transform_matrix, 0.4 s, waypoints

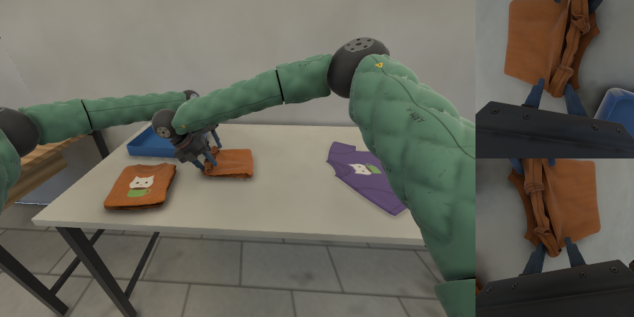R 736 82 48, 17 -51 -85, -7 -86 50, 40. L 875 69 47, -21 -42 -88, 8 89 -44, 40. Base. Camera 154 -1 442, 85 -3 -53, -4 -100 0
right matrix: 0.984 -0.071 0.166 0.736 0.023 -0.862 -0.506 0.082 0.179 0.501 -0.846 0.048; gripper: 0.040
left matrix: -0.975 0.076 -0.210 0.875 0.161 0.893 -0.421 0.069 0.156 -0.444 -0.882 0.047; gripper: 0.040
base: 0.000 0.000 0.000

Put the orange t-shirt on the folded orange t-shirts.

right matrix: 0.984 -0.071 0.166 0.737 0.022 -0.865 -0.501 0.101 0.179 0.496 -0.850 0.069
left matrix: -0.974 0.076 -0.211 0.877 0.159 0.898 -0.411 0.088 0.158 -0.434 -0.887 0.069
